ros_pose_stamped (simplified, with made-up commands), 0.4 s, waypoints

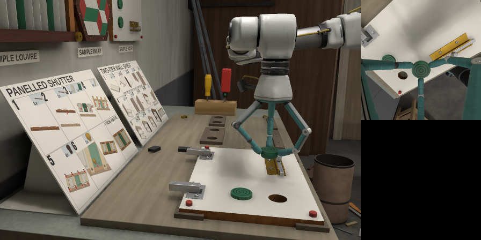R 503 -41 83, -1 0 -100, -100 6 1, 42, tips 0 -27 167, 24 14 168, -23 13 167. Base. Camera 956 596 360, -33 -91 -23, -94 34 1
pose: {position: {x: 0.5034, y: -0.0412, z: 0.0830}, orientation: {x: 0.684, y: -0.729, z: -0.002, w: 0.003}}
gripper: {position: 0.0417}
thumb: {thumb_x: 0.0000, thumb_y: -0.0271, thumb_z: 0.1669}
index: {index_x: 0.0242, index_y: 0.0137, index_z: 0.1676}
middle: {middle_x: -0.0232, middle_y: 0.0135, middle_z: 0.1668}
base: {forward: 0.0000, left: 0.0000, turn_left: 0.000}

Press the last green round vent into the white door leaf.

pose: {position: {x: 0.5372, y: 0.0450, z: 0.0531}, orientation: {x: 0.762, y: -0.648, z: -0.001, w: -0.003}}
gripper: {position: 0.0270}
thumb: {thumb_x: 0.0000, thumb_y: -0.0237, thumb_z: 0.1659}
index: {index_x: 0.0207, index_y: 0.0114, index_z: 0.1660}
middle: {middle_x: -0.0197, middle_y: 0.0113, middle_z: 0.1653}
base: {forward: 0.0001, left: -0.0001, turn_left: 0.000}
